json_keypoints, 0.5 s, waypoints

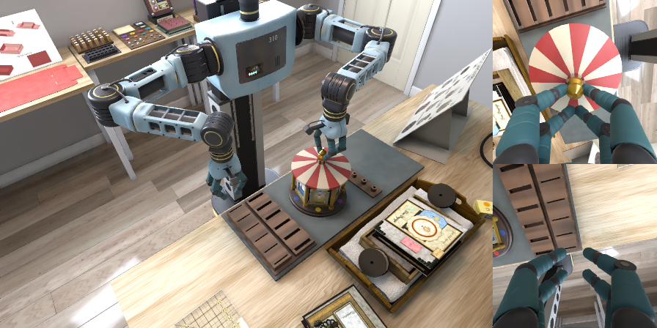R 385 -322 180, 0 0 -100, -15 -99 0, 22, tips 19 -19 131, 19 19 131, -19 19 131, -19 -19 131. L 458 -7 204, 0 0 -100, -98 21 0, 15, tips 19 15 130, 19 -16 130, -19 -6 131, -19 7 131. Base. Camera 932 -556 870, -62 34 -71, 54 84 -7
{"right": {"points": [384.9, -322.0, 300.3, 387.9, -300.9, 180.3, 381.4, -342.8, 180.3], "thumb": [18.7, -19.3, 131.0], "index": [18.6, 19.3, 131.0], "middle": [-18.6, 19.4, 131.1], "ring": [-18.6, -19.2, 130.7]}, "left": {"points": [457.8, -6.4, 323.7, 440.6, -3.2, 203.7, 474.8, -10.4, 203.6], "thumb": [18.9, 15.3, 130.2], "index": [18.6, -15.9, 130.1], "middle": [-18.6, -6.4, 130.9], "ring": [-18.6, 7.3, 130.6]}, "base": [0.0, 0.0, 0.000]}

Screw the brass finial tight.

{"right": {"points": [385.3, -321.8, 300.2, 388.2, -300.8, 180.2, 381.8, -342.7, 180.2], "index": [18.6, 19.8, 131.1], "middle": [-18.6, 19.5, 131.0], "ring": [-18.6, -19.5, 130.8]}, "left": {"points": [458.7, -6.0, 321.0, 425.2, 1.0, 201.1, 491.7, -12.8, 200.9], "thumb": [18.9, 30.4, 130.5], "index": [18.6, -30.0, 130.5], "middle": [-18.6, -25.8, 130.9], "ring": [-18.6, 25.7, 130.6]}, "base": [0.0, 0.1, 0.000]}
